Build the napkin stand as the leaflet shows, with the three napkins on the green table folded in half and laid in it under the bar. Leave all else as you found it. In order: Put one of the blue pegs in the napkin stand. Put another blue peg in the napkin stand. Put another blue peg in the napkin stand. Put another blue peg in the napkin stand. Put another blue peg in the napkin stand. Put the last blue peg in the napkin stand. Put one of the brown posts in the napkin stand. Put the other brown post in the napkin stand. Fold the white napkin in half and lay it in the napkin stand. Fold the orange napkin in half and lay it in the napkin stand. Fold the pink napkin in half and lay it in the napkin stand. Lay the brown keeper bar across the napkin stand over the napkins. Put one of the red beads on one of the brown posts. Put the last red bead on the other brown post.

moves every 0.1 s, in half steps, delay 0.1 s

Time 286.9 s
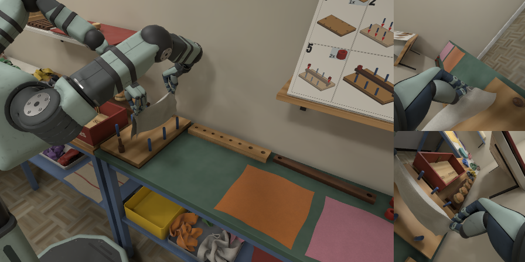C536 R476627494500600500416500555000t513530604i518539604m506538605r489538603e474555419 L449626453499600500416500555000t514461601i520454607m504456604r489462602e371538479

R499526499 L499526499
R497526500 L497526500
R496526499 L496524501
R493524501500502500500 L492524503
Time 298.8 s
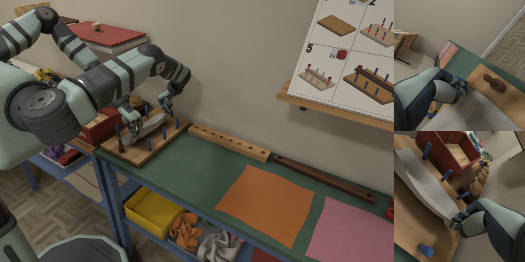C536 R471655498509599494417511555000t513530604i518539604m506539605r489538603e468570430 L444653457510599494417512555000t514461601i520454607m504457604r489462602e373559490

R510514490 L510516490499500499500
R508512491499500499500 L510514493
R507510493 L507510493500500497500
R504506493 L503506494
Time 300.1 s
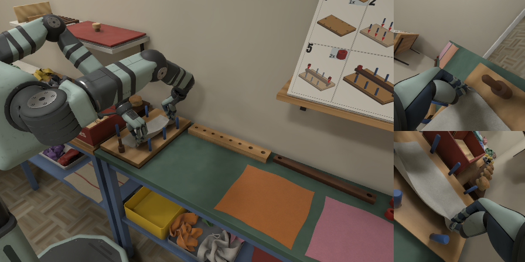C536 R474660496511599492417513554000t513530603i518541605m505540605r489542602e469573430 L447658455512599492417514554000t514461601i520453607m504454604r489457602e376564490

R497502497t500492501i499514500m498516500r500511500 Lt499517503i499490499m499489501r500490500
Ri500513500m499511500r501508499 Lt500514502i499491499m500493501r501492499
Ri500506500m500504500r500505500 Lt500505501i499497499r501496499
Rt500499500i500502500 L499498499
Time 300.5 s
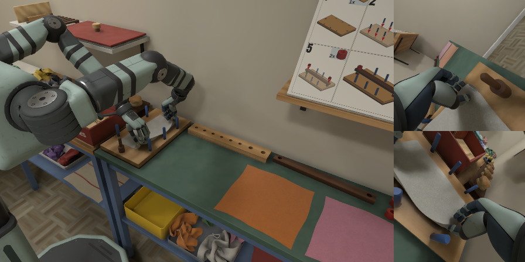C536 R474660496511599492417513554020t513523604i518556605m503556605r490554602e469574430 L447659455512599492417514554021t513478604i518444605m503444605r489445602e376565490

R496494499 L499494499
R496488499r500501500 L499488499
R497480497 L499482499
R497476497 L499476499
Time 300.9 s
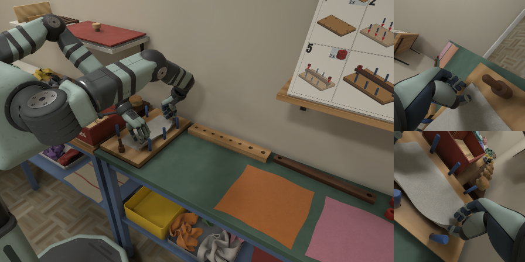C536 R474658496511599492417513554020t513523604i517556605m504556605r489556602e469572430 L447657455512599492417514554021t513477605i518444605m503444605r490444602e375563490

R499470499 L499470499
R497464497 L499466499
R497458497 L497460497
R499456496 L497458497
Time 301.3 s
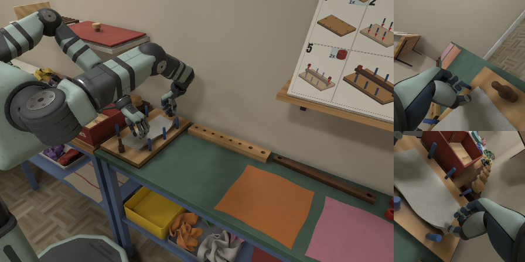C536 R474651496511599493417513555020t513523604i517556605m504556605r489556602e469566429 L447650455512599492417514554021t513477605i518444605m503444605r490444602e373557489

R500456489501500501500 L500458494501500501500
R503458483503500503500 L504458487503500503500
R507464476504500504500 L511466477504500507500
R511472469504500507500 L513474470506500508500
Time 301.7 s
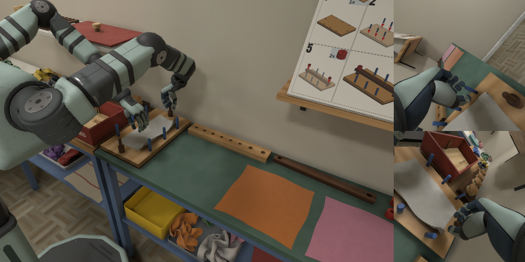C536 R475642493509599494417511555020t513523604i517556605m504556605r489556602e470558425 L449641453509599494417511554021t513477605i518444605m503444605r490444602e373550486

R513480465504500507500 L514478469504500507500
R510482467504500507500 L513480470504500507500
R508484472504500507500e524494470 L510484476504500507500
R507484476503500506500 L508486477503500506500
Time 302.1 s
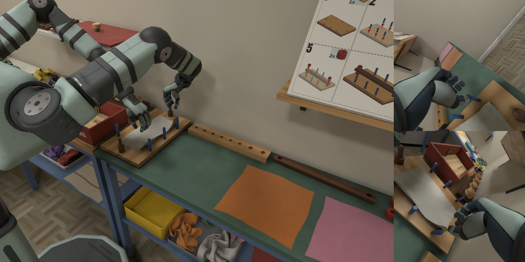C536 R478638486504600498417504555020t513523604i517556605m504556605r489556602e475554418 L452637446503600497416504555021t513477605i518444605m503444605r490444602e378546479

R504488479503500506500 L507488482504500504500
R503490483 L506490486503502503500
R503492489501500501500 L503492489503502503500
R500494492501500501500 L501492493
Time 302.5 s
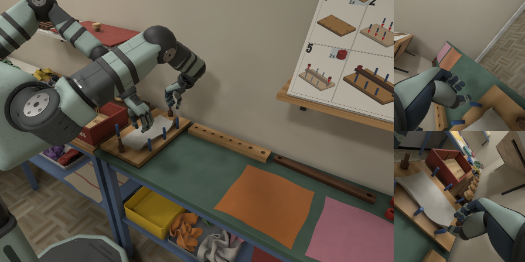C536 R480636483501600500417501555020t513523604i517556605m504556605r489556602e477553414 L453635443500600500417500555021t513477605i518444605m503444605r490444602e380544475

R497496494
L497498497
hold
hold
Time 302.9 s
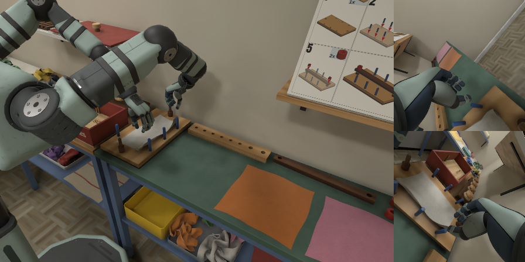C536 R480636482500600500417500555020t513523604i517556605m504556605r489556602e477552414 L454635443500600500417500555021t513477605i518444605m503444605r490444602e380543475

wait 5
B500497500
B499488500
R499500499 B499476499
B498465499
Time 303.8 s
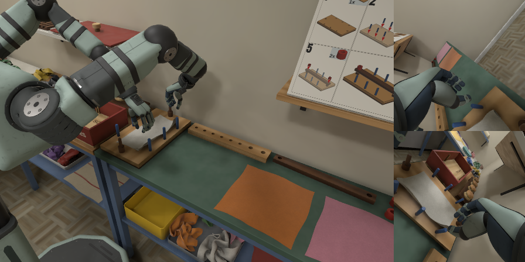C536 R481636481501600499417501555020t513523604i517556605m504556605r489556602e482552411 L455634441501600500417501555021t513477605i518444605m503444605r490444602e385543472

R507500493 B498456499
B497450498
B497447498
B497447498
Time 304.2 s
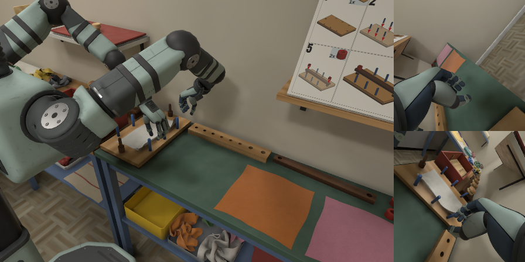C536 R499636468500600500417500556020t513523604i517556605m504556605r489556602e499553397 L473635428500600500417500556021t513477605i518444605m503444605r490444602e402543459

B497451499
B498458499
B498468499
L493498504 B499479499
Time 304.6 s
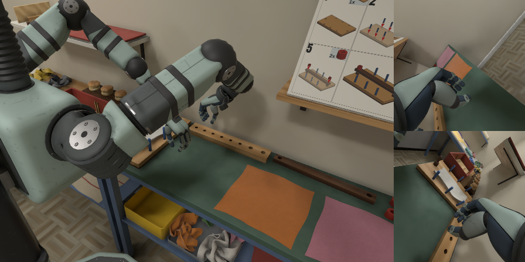C536 R516636455500600500417500556020t513523604i517556605m504556605r489556602e514552386 L490635415500600500417500556021t513477605i518444605m503444605r490444602e417543448

B500491500
hold
hold
hold
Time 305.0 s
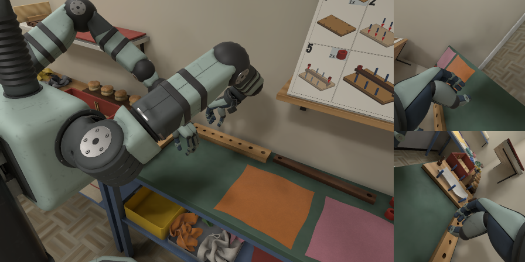C536 R519636453500600500417500556020t513523604i517556605m504556605r489556602e516552385 L492635414500600500417500556021t513477605i518444605m503444605r490444602e419543447

hold
hold
hold
hold
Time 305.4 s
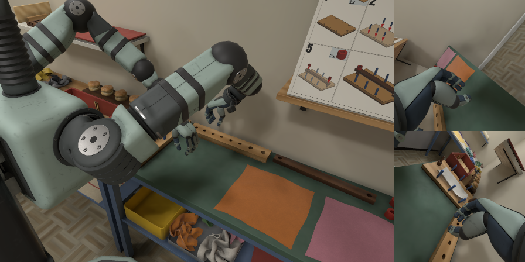C536 R519636453500600500417500556020t513523604i517556605m504556605r489556602e516553384 L493635413500600500417500556021t513477605i518444605m503444605r490444602e420543446

hold
Rt500496500i500503500m500504500r500504500 L487498504t500502500i500498500m500498500r500497500
R497498497t500493500i500507500m500507500r500507500 L478498512500498500500t500506500i500494500m500494500r500494500
R497500494500504500500t500490500i500510500m500510500r500510500 L466496520t500509500i500491500m500491500r500491500
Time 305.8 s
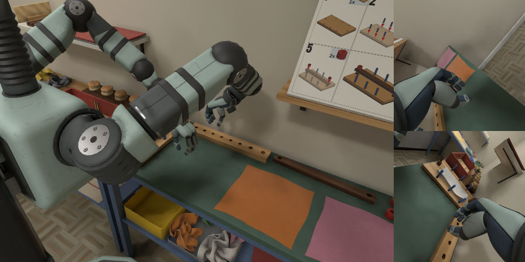C536 R519636453500600500417500556023t513521604i517558605m504558605r489558602e516552384 L491635414500600500417500556022t513478605i518443605m503443605r490443602e418543448

R493502493500508500500t500489500i500511500m500511500r500511500 L457496527500496500500t500511500i500490500m500489500r500489500
R490502490500512500500t500488500i500511500m500511500r500511500 L444496535500494500500t500510500i500491500m500491500r500490500
R489504489500516500500t500488500i500511500m500511500r500511500 L434494539500494500500m500494500
R487508485500520500500t500488500i500511500m500511500r500511500 L431494542500496500500
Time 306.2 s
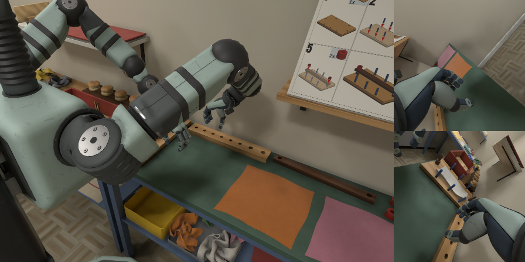C536 R518637451500600500421500562050t512508605i517571605m504571605r489571602e516550383 L481634421500600500415500553046t512490605i518431605m503431605r490431602e408539453

R486508480500524500500t500488500i500511500m500511500r500511500 L433496543500496500500
R483510478500528500500t500489499i500510500m500511500r500510500 L434496542500494500500
R484512476500532500500t500492499i500506500m500509500r500508500 L434494542500494500500
R486514475501532499500i500504499m500505500 L431494542500494500500
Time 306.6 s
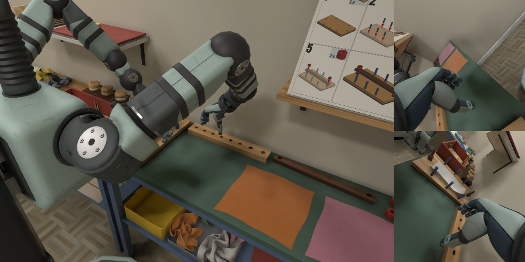C536 R515639447500600500435500576078t512494604i518586605m504585605r489585603e516545378 L467633431501600500413501549049t512492605i518430605m503429605r490429602e394536458

R490514473500532500500 L431496542e430498521
R497514472500534500500 L434496542501496501500e430500518
R504516470500534500500 L434496542501494501500
R512516467500532500500 L434494542500494500500
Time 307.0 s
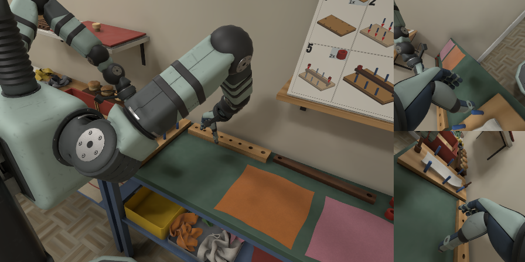C536 R514643442500600500457500590080t512491604i517585606m504588605r489588603e516542374 L452632441500600500411500546049t512492605i518430605m503429605r490429602e378535462

R518516467500530500500 L434494542499494501500
R521516467500530500500 L437496539499494501500
R522516469500530500500 L444496535500496500500
R522516469500530500500 L452496529501496501500
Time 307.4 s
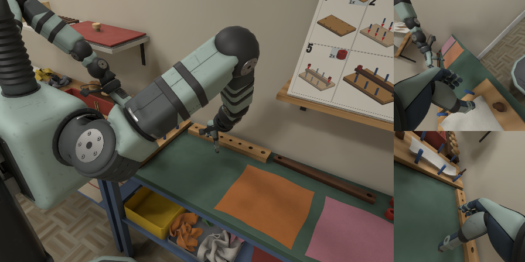C536 R518647435500600500480500598080t512491604i517585606m504588605r489588603e519542369 L438631450500600499409501542049t512492605i518430605m503429605r490429602e362536461

R522518469500530500500 L459498525
R522518466500532500500 L471498519500498500500
R522516466500532500500 L479498513500498500500
R524516467500530500500 L489498506
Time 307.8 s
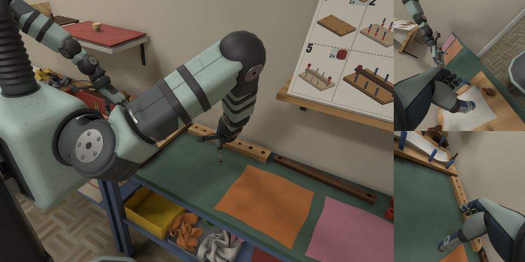C536 R523651428500600500504500600080t512491604i517585606m504588605r489588603e521543365 L430631455500600500408501540049t512492605i518430605m503429605r490429602e355536460

R524518467500530500500
R524518467500530500500
R522518466500530500500
R522520466500530500500
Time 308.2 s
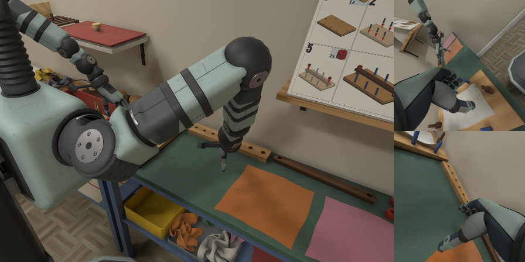C536 R529655421500600500527500596080t512491604i517585606m504588605r489588603e523545362 L429631456500600500408500540049t512492605i518430605m503429605r490429602e355536460

R525522466500528500500
R528526466500524500500
R529528467499522499500e515526490
R526528470500518500500
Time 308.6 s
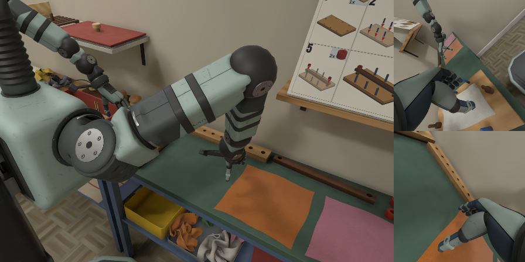C536 R535660413500600500546500589080t512491604i517585606m504588605r489588603e526549359 L429631456500600500408500540049t512492605i518430605m503429605r490429602e355536460

R522526474501514499500
R514526483501510499500
R506528491500506500500
R501524496
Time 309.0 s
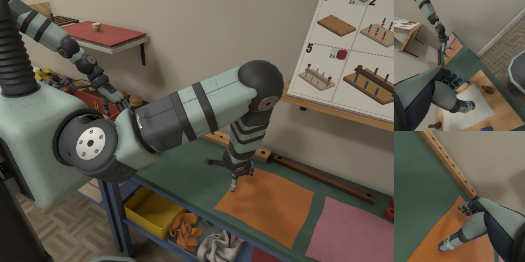C536 R539667409500600500555500584080t512491604i517585606m504588605r489588603e529555359 L429631456500600500408500540049t512492605i518430605m503429605r490429602e355536460

R500518497
R499508499
hold
R499498499
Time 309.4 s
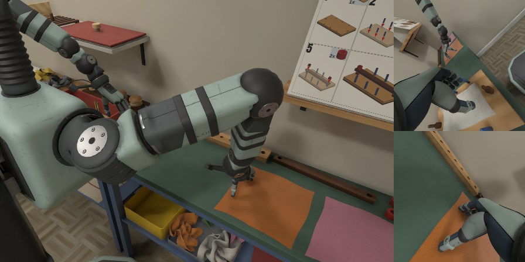C536 R539670409500600500555500584080t512491604i517585606m504588605r489588603e529557359 L429631456500600500408500540049t512492605i518430605m503429605r490429602e355536460

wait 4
R501498499
hold
hold
hold
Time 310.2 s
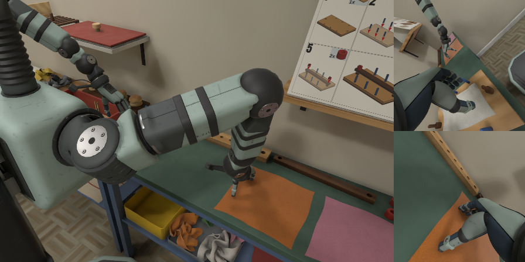C536 R540670408500600500555500584080t512491604i517585606m504588605r489588603e529557359 L429631456500600500408500540049t512492605i518430605m503429605r490429602e355536460

R499500499
R499504499
R499506499
R499508499
R499506499
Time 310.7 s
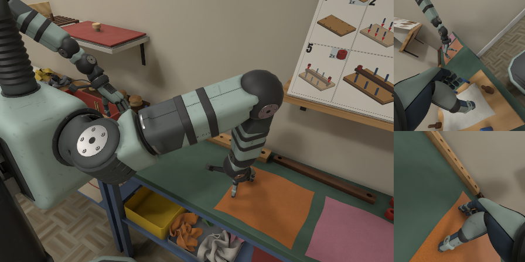C536 R540671409500600500555500584080t512491604i517584606m504588605r489588603e529558360 L429631456500600500408500540049t512492605i518430605m503429605r490429602e355536460

R497506497
Ri500504498
Rt501500500i501505498
Ri501506498
hold
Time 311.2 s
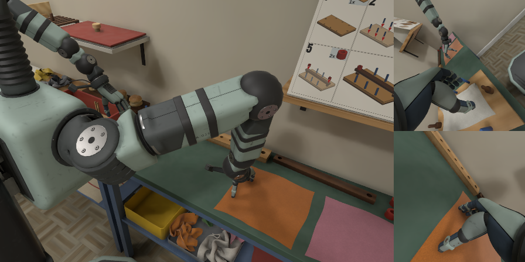C536 R540672409500600501555499583080t512490603i518586605m503588605r489588603e529559360 L429631456500600500408500540049t512492605i518430605m503429605r490429602e355536460

Ri500505498
R496504499i500501500m500501501
R490504502
R485502507t502501500
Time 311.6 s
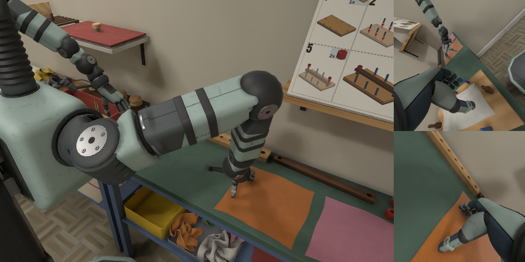C536 R540672409501600501555499583080t512490603i518588604m502588605r489588603e529558360 L429631456500600500408500540049t512492605i518430605m503429605r490429602e355536460

R478502512i500499500m501502500
R471502516m502501500
R463502520m503500500
R458502523
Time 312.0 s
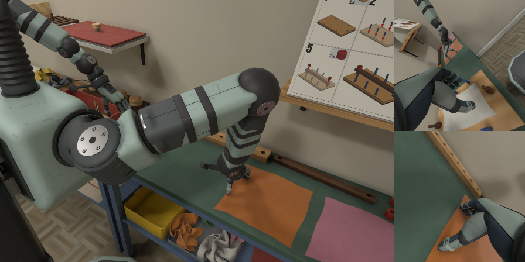C536 R535672412501600501555499583080t513491603i518587605m502590605r489588603e528558364 L429631456500600500408500540049t512492605i518430605m503429605r490429602e355536460

R454502527
R449502529m503498500
R449502529m503498501
R449502529
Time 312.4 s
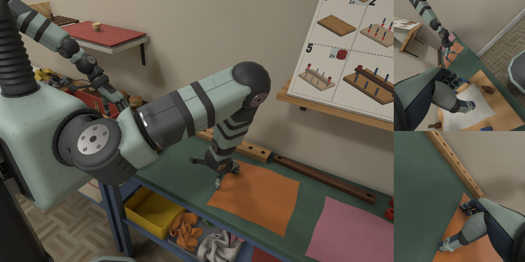C536 R525672419501600500555499583080t513491603i518587605m503590605r489588603e525558373 L429631456500600500408500540049t512492605i518430605m503429605r490429602e355536460

R449502529t502502500m502498501
R448502530t502503500m502497501
R448502530t502504500
R448502530
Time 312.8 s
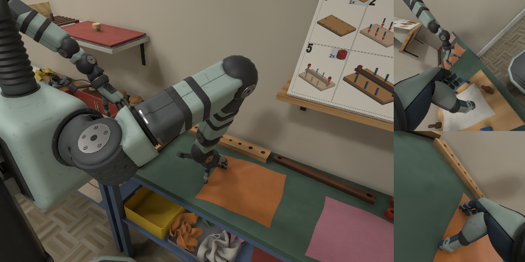C536 R515672425501600501555499583080t514494603i518587605m503589605r489588603e520559382 L429631456500600500408500540049t512492605i518430605m503429605r490429602e355536460

R449502529t499499501m502497500
R449502529t498497501
R448502528t498497500
R449502529
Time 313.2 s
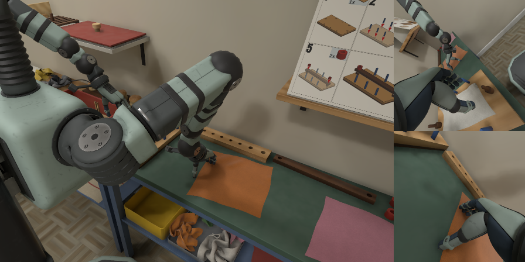C536 R505672432501600501555499583080t513491604i518587605m504588605r489588603e513560392 L429631456500600500408500540049t512492605i518430605m503429605r490429602e355536460

R449502529
R449502529
R449502529m501499501
R449502529
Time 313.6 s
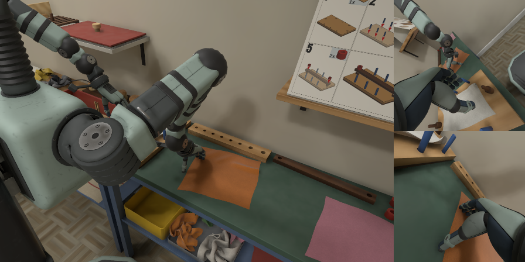C536 R495672438501600501555499583080t513491604i518587605m504588605r489588603e506561400 L429631456500600500408500540049t512492605i518430605m503429605r490429602e355536460

R452502526
R456502525
R462502522
R466502517
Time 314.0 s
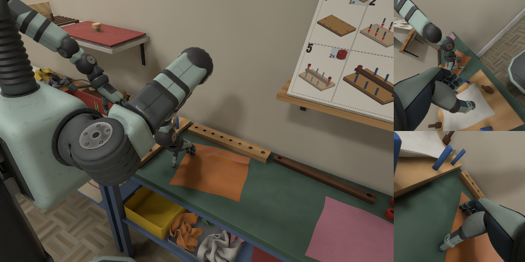C536 R487672444501600501556499583080t513491604i518587605m503588605r489588603e498563405 L429631456500600500408500540049t512492605i518430605m503429605r490429602e355536460

R470504513
R477504509
R482502507
R487502504m503498500
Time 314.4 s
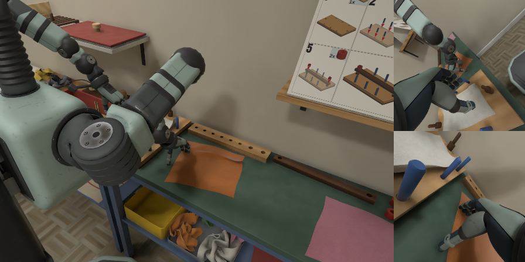C536 R482672447501600501556499583080t513491604i518587605m503588605r489588603e495564408 L429631456500600500408500540049t512492605i518430605m503429605r490429602e355536460

R492502500
hold
hold
R496494499t500502501i500495501m501496501 Lt500499500i500502500m500502500r500502500
R496482499t500505501i500492501m500494501r500496500 Lt500497500m500501500
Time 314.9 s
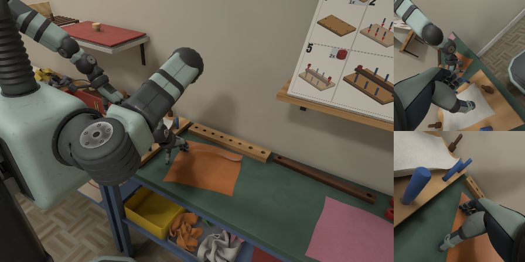C536 R482672447501600500555499583080t513491604i518587605m504588605r489588603e494564408 L429631456500600500408500540049t512492605i518430605m503429605r490429602e355536460

R500470497t500508501i500489501m499492500r500493500 L499498499t501489499i500506500m500503499r500502500
R501462496500498500500t500510500i500489500m499490500r500490499 Lt500500499i500501500m500501500
R507460498500492500500t500510500i500489500m499489500r500489499 Lt500501500m500501500
R514462500500484500500t500509500i500497500m500489500r500489500
